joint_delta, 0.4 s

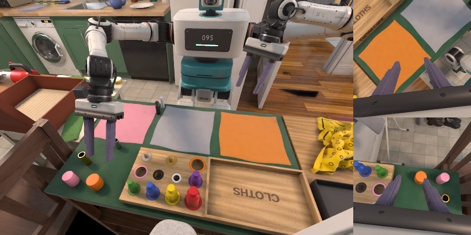R joints 109 38 -110 75 -96 59 42, 700 -265 131, 57 0 -82, -1 -100 -1, 56. L joints 122 65 -88 139 109 -85 42, 332 181 178, 28 -19 -94, -56 -83 0, 62. Torso joints 205. Base. Camera 913 46 553, -69 -19 -70, -22 97 -5

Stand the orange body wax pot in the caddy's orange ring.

R428480503393501443441500 B500500500
